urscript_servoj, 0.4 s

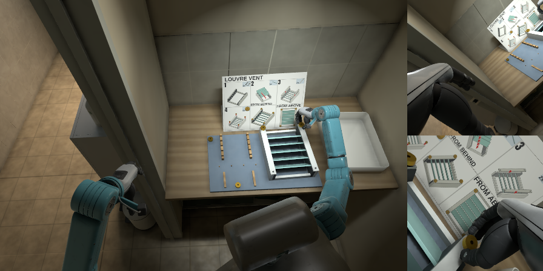R joints 35 54 19 76 47 -82 -11, 510 -630 95, -1 -1 -100, 97 -24 -1, 28, tips 14 25 124, 22 68 125, 4 68 125. L joints 140 44 -65 85 108 -106 20, 434 217 509, 0 0 -100, -82 57 0, 96, tips 15 12 123, 21 -106 124, 4 -106 125. Torso joints 226. Base. Camera 54 206 1216, 50 -29 -82, -55 -84 -4
servoj([0.6170, 0.9475, 0.3278, 1.3199, 0.8234, -1.4326, -0.1873]) # right
rq_move(180) # right
set_thumb([0.014, 0.025, 0.124]) # right
set_index([0.022, 0.068, 0.125]) # right
set_middle([0.004, 0.068, 0.125]) # right
servoj([2.4500, 0.7685, -1.1304, 1.4813, 1.8916, -1.8475, 0.3471]) # left
rq_move(0) # left
set_thumb([0.015, 0.012, 0.123]) # left
set_index([0.021, -0.106, 0.124]) # left
set_middle([0.004, -0.106, 0.125]) # left
set_torso([0.226])
set_base([0.000, 0.000, 0.0000])

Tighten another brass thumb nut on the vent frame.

servoj([1.0401, 1.0024, 0.0808, 0.7570, 1.1354, -1.5773, -1.0978]) # right
rq_move(194) # right
set_thumb([0.015, 0.028, 0.124]) # right
set_index([0.021, 0.068, 0.125]) # right
set_base([0.000, 0.000, -0.0001])
